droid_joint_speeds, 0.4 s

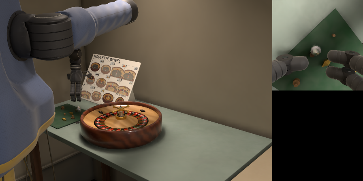R joints 94 14 -113 83 -71 11 -33, 803 7 70, -9 -2 -100, -97 -22 9, 30, tips 0 -27 158, 15 25 160, -15 25 160. Torso joints 754. Base. Camera -903 -732 716, 93 22 -31, 22 -98 -3

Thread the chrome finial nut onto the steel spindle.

[-0.04, -0.02, -0.02, -0.04, 0.02, -0.02, -0.02, 0.81, 0.000, 0.000, 0.000, 0.000, 0.000, 0.000, 0.000, 0.000, 0.000, -0.001, 0.000, 0.000, 0.002]
